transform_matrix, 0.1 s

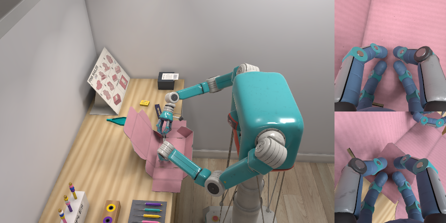R 497 -191 903, 28 73 -62, 82 16 55, 15, tips 0 -15 124, 16 0 124, 0 13 123, -15 0 123. L 478 -48 871, 9 -58 -81, -64 -66 40, 17, tips 0 15 123, 15 0 123, 0 -16 124, -16 0 123. Base. Camera 366 1164 2196, 5 -77 -64, -100 -3 -5
right matrix: -0.500 0.820 0.278 0.497 0.662 0.155 0.733 -0.191 0.559 0.550 -0.621 0.903; gripper: 0.015; thumb: 0.000 -0.015 0.124; index: 0.016 0.000 0.124; middle: 0.000 0.013 0.123; ring: -0.015 0.000 0.123
left matrix: 0.765 -0.638 0.092 0.478 -0.479 -0.658 -0.581 -0.048 0.431 0.400 -0.809 0.871; gripper: 0.017; thumb: 0.000 0.015 0.123; index: 0.015 0.000 0.123; middle: 0.000 -0.016 0.124; ring: -0.016 0.000 0.123
base: 0.000 0.000 0.000

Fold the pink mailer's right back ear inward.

right matrix: -0.439 0.832 0.339 0.514 0.713 0.093 0.696 -0.165 0.548 0.547 -0.634 0.892; gripper: 0.017; index: 0.015 0.000 0.124; middle: 0.000 0.015 0.124
left matrix: 0.771 -0.632 0.081 0.477 -0.484 -0.664 -0.570 -0.045 0.414 0.400 -0.818 0.858; gripper: 0.024; middle: 0.000 -0.022 0.127; ring: -0.035 0.000 0.128
